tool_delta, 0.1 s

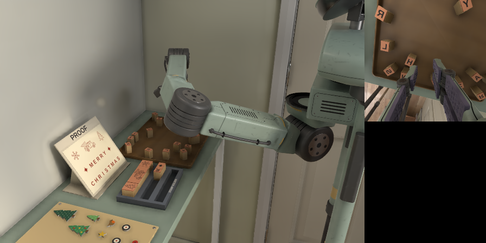R -10 546 1136, 0 100 -1, 4 1 100, 28. Base. Camera 633, 0 42 91, 100 0 0

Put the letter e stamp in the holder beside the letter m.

R484563499499500543500
